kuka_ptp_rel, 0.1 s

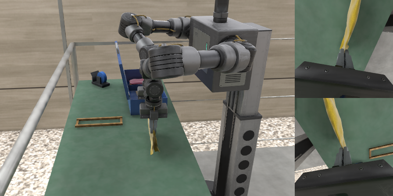R joints 99 -9 -109 109 -71 4 123, 374 15 140, 0 -7 -100, 99 -12 0, 2. L joints 101 32 -116 131 -64 -6 89, 393 200 139, -1 -7 -100, -99 11 0, 2. Torso joints 778. Base. Camera 615 1271 786, -16 -90 -41, -98 18 0

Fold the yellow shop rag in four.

R: GRIP(2.6)
L: GRIP(1.8)
